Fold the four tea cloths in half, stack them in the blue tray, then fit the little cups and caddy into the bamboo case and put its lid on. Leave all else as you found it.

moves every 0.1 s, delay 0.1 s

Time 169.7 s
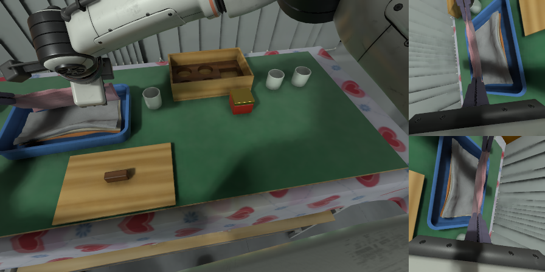C553 R437584348468575558485436575002e530509302 L387584337514574566515564425003e369538219 E488553

R502509488 L503509488499500499500
R503510489498500499500 L502510489498500500500
R503511489 L502510489498501500500
R502511490499500500500 L502511490498501500500
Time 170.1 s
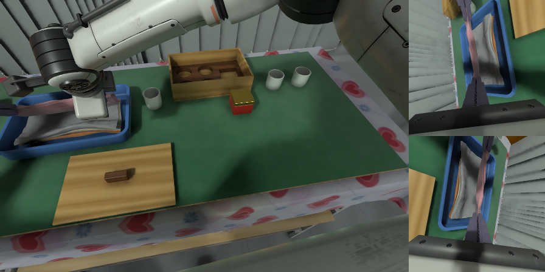C553 R438589342468577556484438577002e530510303 L388588332515575564516562423003e368538214 E488553

R502511490499500500500 L502511490
R502512491498500499500 L502512491499500499500
R502512492498500499500 L502512491498499499500
R501513492 L502512492
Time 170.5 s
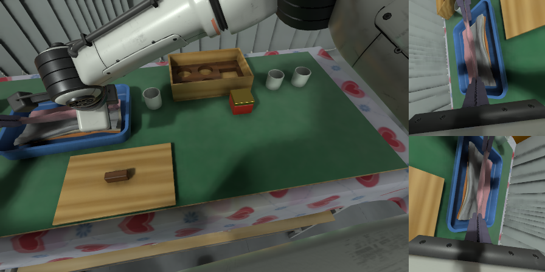C553 R439593338469578554484439578002e529511303 L389593328516576563516561422003e368538212 E488553

R501513492499500500500 L501513493499500500500
R501512493498500500500e499503500 L501513494498500500500
R501511495e498502499 L501511495
R501509496 L501509496
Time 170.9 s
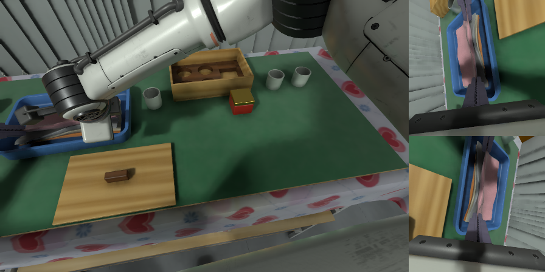C553 R439599335469579553484441579002e528513303 L389598325515578561516559421003e368538210 E488553

R501507497499500500500 L501507496
R501505498 L501505497499500500500
R500503499 L500503499
hold
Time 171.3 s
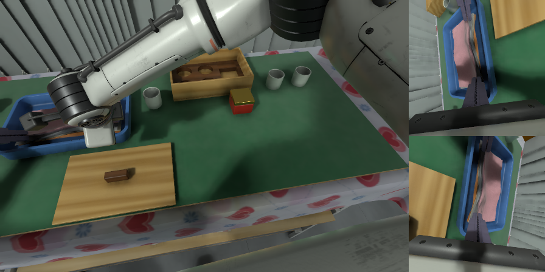C553 R440601334469580552484442580002e528514303 L390601323515578560517558420003e368538209 E488553

hold
hold
R500500500500500500516 L500500500500500500516
hold
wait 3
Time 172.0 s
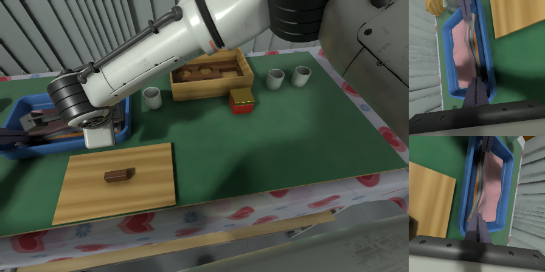C553 R440601334469580552484442580012e528514303 L390601324515578560516558420011e368538209 E488553

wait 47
R501499499 L500499499
R501497498 L500497498
R502494496 L499493495
R504490494 L498489492
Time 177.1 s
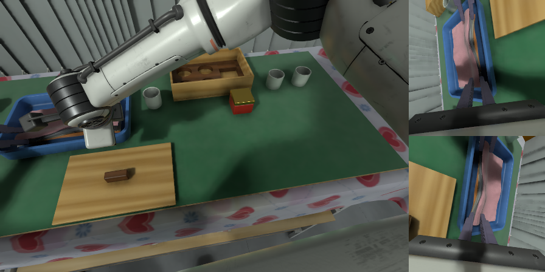C553 R440600333469580552484442580018e528513303 L390600323515578560516558420019e368538208 E488553

R506485491 L497485489
R508481488 L496481485
R511478486 L494479484500499499500
R517476488499501500500e515477498 L491477487500498498500
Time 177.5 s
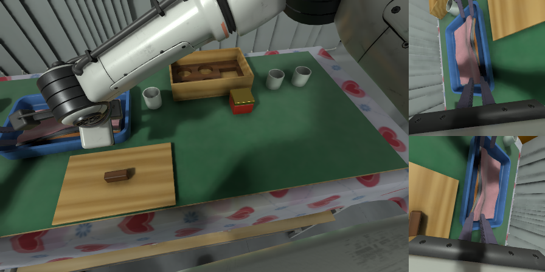C553 R442595329469580552484442580018e531509303 L388594318515578560517558420019e368535203 E488553

R524480495498505501504 L489482493499494497504
R532488506497510503500 L489490501499489496500
R538495514496513504507 L490496506499486494508
R541498518495514504500 L489497509499485494500
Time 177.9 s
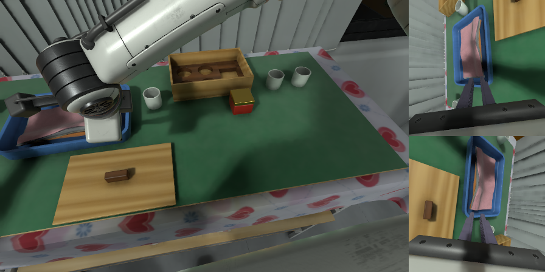C553 R453586328471580552492443582018e540501304 L384587315513578561527557422023e369533199 E488553

R541499519495514503511e532497506 L488498510499485494504
R541499518496514503500e532496504 L488499510499485494500
R541499518496514504514e533498503 L488499510499485494503
R541499518495514504500e533499501 L488499511499486494500
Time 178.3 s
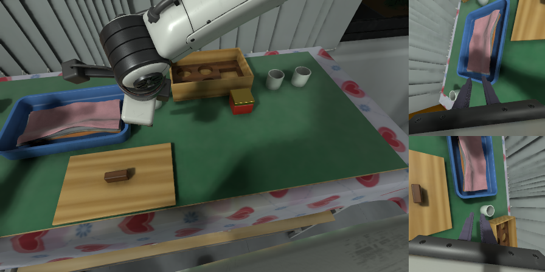C553 R471586335477582552513449585024e555500306 L379586319506578562549552430031e369534202 E488553

R541499518495514504504 L488499511499486494504
R541499518496514504500 L488499510499485495500
R541499518496514503504 L488499510499485495503
R541499518495514503500 L488499509499485494500
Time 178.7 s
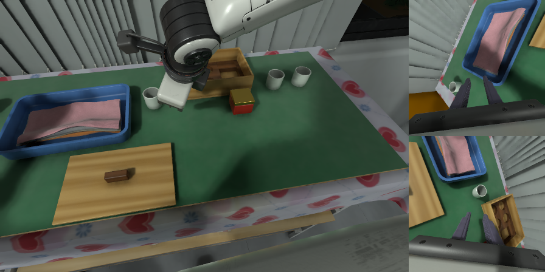C553 R489585343482584551534457583036e571500307 L373585324500579562568545442038e368536207 E488553

R541499518495514504503e531501494 L488499509499485494504
R541498518496514504500 L488499510499485494500
R540498517496514504504 L488499510499486494504
R541499517496514503500 L487499510499486495500
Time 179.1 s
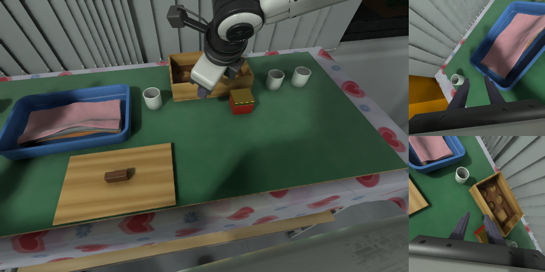C553 R507584351488587548554465577043e586502304 L368585328493580559584537459045e368537213 E488553

R541499517496514503503 L488499509499485495503
R540499518496514504500e524505490 L488500509499485494500e501499515
R540499517495514504504e521504490 L488500509499485494504
R540498517496514504500e519505491 L488499510499485494500
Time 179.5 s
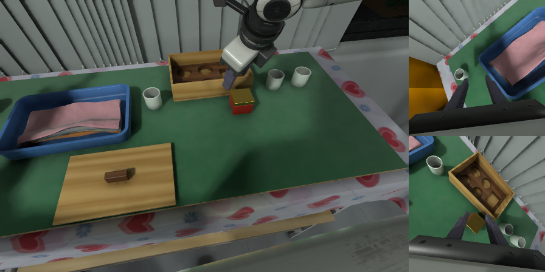C553 R525584359492589544571474565050e598505300 L363585332488582556594528479052e369538220 E488553

R540498517496514504503 L489499510499486494503
R541498518496514504500 L489499509499486495500
R541499517496514503504 L489499509499485495504
R540499517495514503500 L488499509499485494500
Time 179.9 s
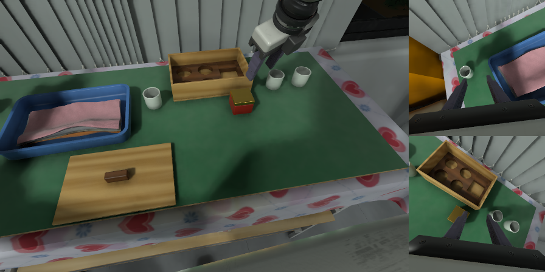C553 R543583367495592539585483550057e606508296 L358585336484584551598519500059e370538227 E488553

R539498517496513504503e509504495 L488499509499485494504
R540499517496513504500e507502495 L489500509499485494500
R541498517496514504504 L489500509499486495503
R540498517496514503500 L489500509499486495500
